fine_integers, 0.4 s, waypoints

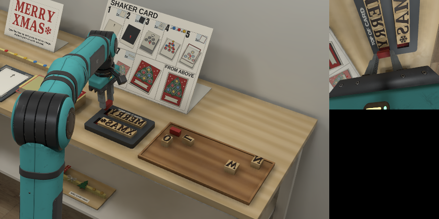R 724 355 861, 7 1 -100, -99 -10 -7, 33. Camera -375 -634 1923, 66 46 -59, 59 -81 4
72417,35501,86056,-22874,20711,-786,3281

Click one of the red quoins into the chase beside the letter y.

72424,35336,85420,-22875,20715,-788,2381
